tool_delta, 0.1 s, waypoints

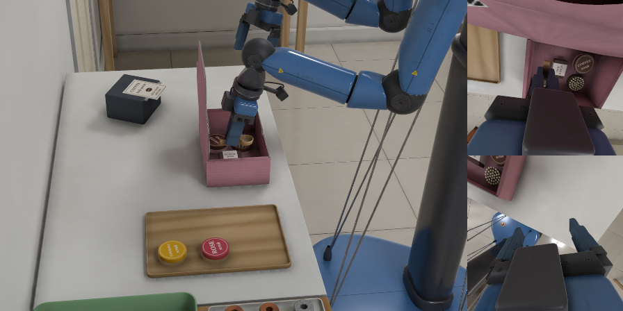R 65 915 1751, -26 93 -24, -68 0 73, 94. L 10 962 1407, -25 97 -3, -11 0 99, 11. Base. Camera 1072, 1 58 81, 100 -2 0

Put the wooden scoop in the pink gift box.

R501500500500500500500 L493500527499500501489 B500500500
